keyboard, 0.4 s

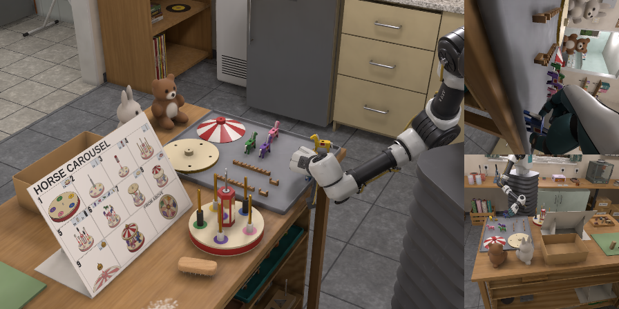R 233 1021 1524, 42 57 70, -86 0 52, 17, tips 15 25 124, 15 69 125, 7 44 74, -10 40 66, -22 39 60. Base. Camera 1860, 0 54 84, 100 0 0

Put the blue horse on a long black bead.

> x8 thumb 0 4 0 index 0 -5 0
